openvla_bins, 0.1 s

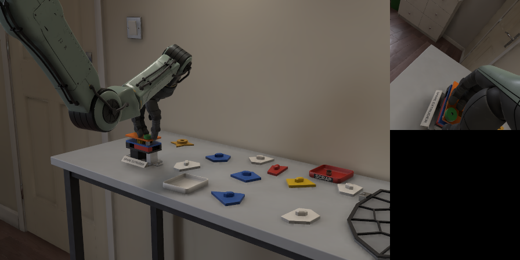R -143 8 1612, 2 97 24, -65 -18 74, 36, tips 20 28 149, 31 84 150, 9 84 150, -14 48 79. Camera 499, -1 -97 -24

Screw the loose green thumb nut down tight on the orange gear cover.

128 129 128 128 128 128 80 128 128 128 128 128 128 128 128 128 128 128 128
